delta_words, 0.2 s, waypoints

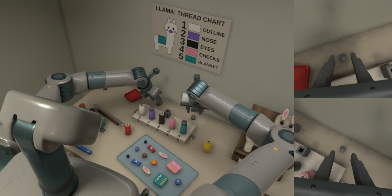R 217 826 859, 11 87 49, 97 0 -23, 44. L 46 886 1003, 34 87 36, 72 0 -69, 44. Base. Camera 921, -1 65 76, 100 1 0

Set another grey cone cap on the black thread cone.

R left 1 tipaway 0 close 1 L right 6 down 16 away 6 tipaway 0 open 1 B500500500
